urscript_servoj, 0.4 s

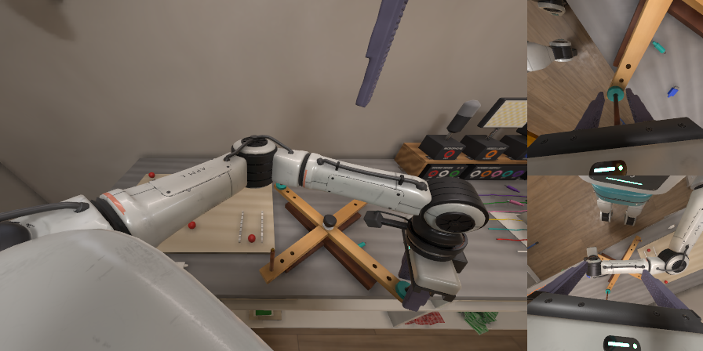R joints 149 2 -110 63 150 -105 58, 372 7 474, 0 0 -100, 0 100 0, 128. L joints 81 1 -86 83 80 -78 3, 433 -131 89, 5 -25 -97, 98 20 -1, 52. Torso joints 350. Base. Head 36 40. Camera 139 49 529, 62 44 -64, 58 -81 0
servoj([2.6040, 0.0263, -1.9150, 1.0920, 2.6098, -1.8347, 1.0210]) # right
rq_move(0) # right
servoj([1.4126, 0.0179, -1.4964, 1.4480, 1.3968, -1.3656, 0.0548]) # left
rq_move(152) # left
set_torso([0.350])
set_base([0.000, 0.000, 0.0000])
set_head([0.6198, 0.7002])

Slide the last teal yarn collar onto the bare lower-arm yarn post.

servoj([2.6045, 0.0273, -1.9148, 1.0932, 2.6099, -1.8345, 1.0212]) # right
servoj([1.4261, 0.2641, -1.4515, 1.7487, 1.4148, -1.4199, 0.1368]) # left
set_base([0.000, 0.000, 0.0004])
